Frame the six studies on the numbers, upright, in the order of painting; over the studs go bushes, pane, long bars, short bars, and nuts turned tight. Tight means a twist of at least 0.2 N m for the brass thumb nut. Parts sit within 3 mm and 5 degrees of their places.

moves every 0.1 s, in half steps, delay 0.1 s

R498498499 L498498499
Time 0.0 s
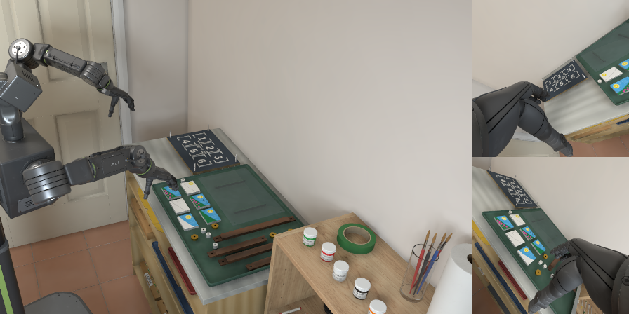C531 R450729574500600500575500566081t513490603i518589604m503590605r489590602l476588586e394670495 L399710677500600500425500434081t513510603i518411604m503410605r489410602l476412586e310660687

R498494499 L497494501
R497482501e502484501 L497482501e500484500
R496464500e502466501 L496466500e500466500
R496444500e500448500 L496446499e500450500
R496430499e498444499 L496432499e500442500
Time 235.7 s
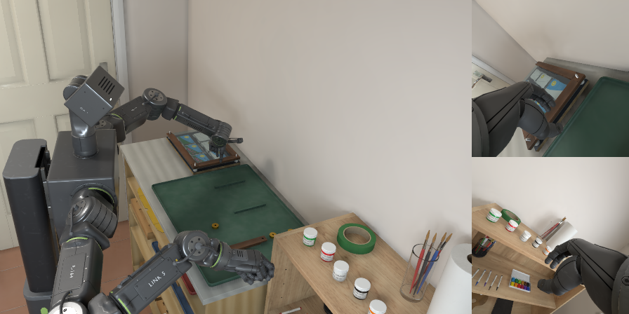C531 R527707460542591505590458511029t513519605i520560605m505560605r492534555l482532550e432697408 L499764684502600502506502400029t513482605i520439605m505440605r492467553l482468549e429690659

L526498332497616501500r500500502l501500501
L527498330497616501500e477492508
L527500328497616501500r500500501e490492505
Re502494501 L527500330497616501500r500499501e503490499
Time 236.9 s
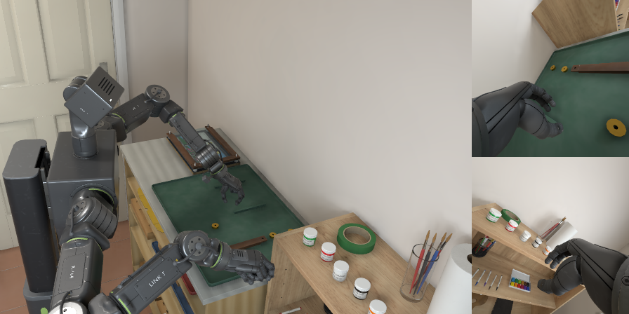C531 R527707460542591505590458511029t513519605i520560605m505560605r492534555l482532550e432697408 L512764606499600501403499524029t513482605i520439605m505440605r492466555l482468550e438686655

L528498333498616499500e603504428
L527510339498610499500
L524530353496600499500
L520546381496580499500
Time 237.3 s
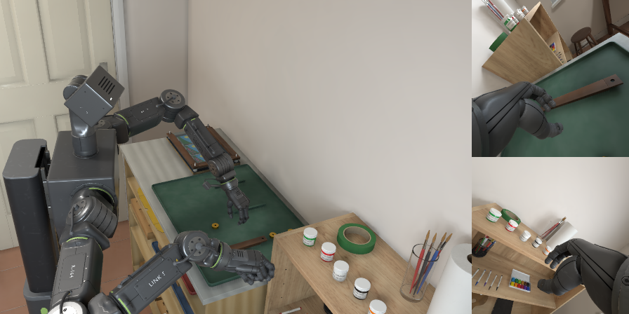C531 R527707460542591505590458510029t513519605i520560605m505560605r492534555l482532550e432697408 L516765584499600502429498571029t513482605i520439605m505440605r492466555l482468550e450686647

L512550419494554498500
L505542455496530499500
hold
L498512495
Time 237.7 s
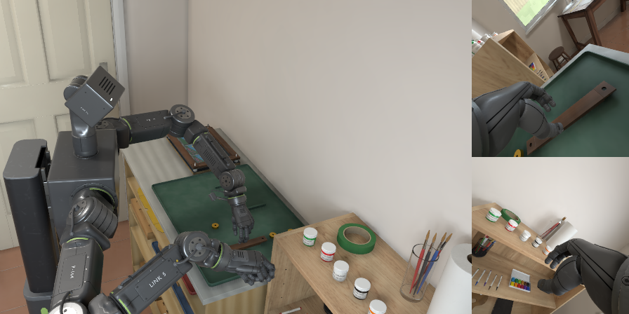C531 R527707460542591505590458511029t513519605i520560605m505560605r492534555l482532550e432697408 L519772571499600500454499589029t513482605i520439605m505440605r492466555l482468550e459696637

hold
hold
hold
hold
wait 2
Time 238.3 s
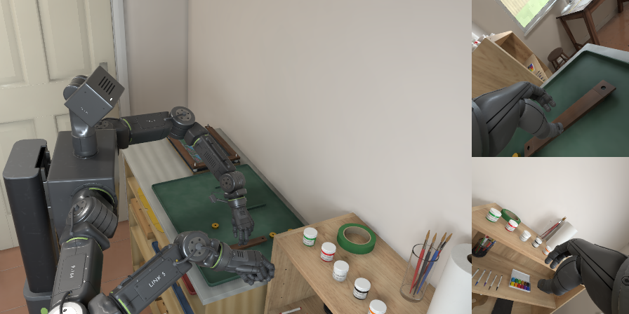C531 R527707460542591505590458511029t513519605i520560605m505560605r492534555l482532550e432697408 L519773570499600500454500589029t513482605i520439605m505440605r492466555l482468550e460698636

L497498503
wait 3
L497508503
L497518503
L497530503
L497538501
